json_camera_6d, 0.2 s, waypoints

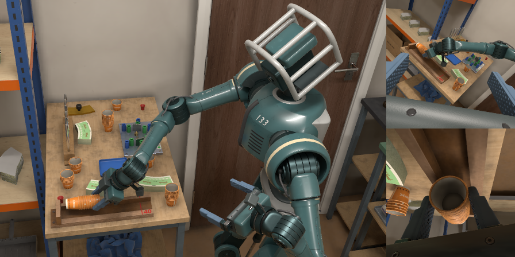R -327 242 1688, -67 54 50, 17 78 -61, 48. L 69 177 1273, -71 -28 64, 67 -56 49, 110. Base. Camera 1287, 7 -80 -59
{"right": {"position": [-0.327, 0.242, 1.688], "rotation": [0.722, 0.318, 0.615, 0.175, 0.776, -0.606], "gripper": 0.048}, "left": {"position": [0.069, 0.177, 1.273], "rotation": [-0.219, -0.781, -0.585, 0.668, -0.557, 0.494], "gripper": 0.110}, "base": [0.000, 0.000, 0.000]}

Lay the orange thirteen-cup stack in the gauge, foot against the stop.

{"right": {"position": [-0.333, 0.258, 1.694], "rotation": [0.719, 0.306, 0.624, 0.188, 0.778, -0.599], "gripper": 0.045}, "left": {"position": [0.069, 0.177, 1.273], "rotation": [-0.219, -0.781, -0.585, 0.668, -0.557, 0.494], "gripper": 0.110}, "base": [0.000, 0.000, 0.000]}
